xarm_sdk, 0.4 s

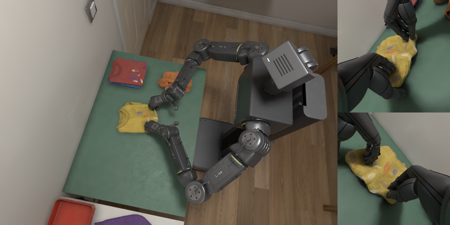R 519 20 32, 13 5 -99, 92 38 14, 0, tips 13 31 105, 18 44 106, 1 45 105, -11 39 102, -23 40 92. L 494 131 17, 8 -3 -100, -91 41 -8, 47, tips 12 -10 105, 18 -69 106, 3 -69 105, -11 -70 102, -23 -71 92. Base. Camera 417 459 1155, 1 -36 -93, -98 -20 7
right.set_servo_cartesian([519.0, 20.4, 32.1, 172.0, 0.0, 112.4])
right.set_gripper_position(4)
right.move_thumb(13.3, 31.2, 105.4)
right.move_index(18.0, 43.9, 106.0)
right.move_middle(1.3, 44.6, 105.3)
right.move_ring(-10.8, 38.9, 102.5)
right.move_little(-23.2, 39.7, 91.7)
left.set_servo_cartesian([494.4, 131.1, 16.7, -175.2, 0.0, -114.4])
left.set_gripper_position(494)
left.move_thumb(12.4, -9.7, 104.6)
left.move_index(17.7, -69.1, 105.7)
left.move_middle(3.5, -69.3, 105.1)
left.move_ring(-10.6, -69.6, 101.9)
left.move_little(-23.3, -71.3, 92.0)
base.move(0.0, 0.0, 0.0)

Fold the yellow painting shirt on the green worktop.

right.set_servo_cartesian([519.5, 20.6, 31.9, 172.0, 0.0, 112.4])
right.set_gripper_position(0)
right.move_thumb(18.4, 70.5, 82.5)
right.move_index(15.1, 20.4, 93.9)
right.move_middle(4.2, 35.7, 100.7)
right.move_ring(-10.5, 38.6, 102.0)
right.move_little(-23.4, 40.4, 91.7)
left.set_servo_cartesian([493.5, 131.4, 11.5, -176.1, -0.1, -114.4])
left.set_gripper_position(264)
left.move_thumb(12.5, -16.3, 104.6)
left.move_index(17.7, -63.8, 105.7)
left.move_middle(3.3, -63.1, 105.4)
left.move_ring(-10.6, -61.4, 102.0)
left.move_little(-23.3, -65.7, 92.1)
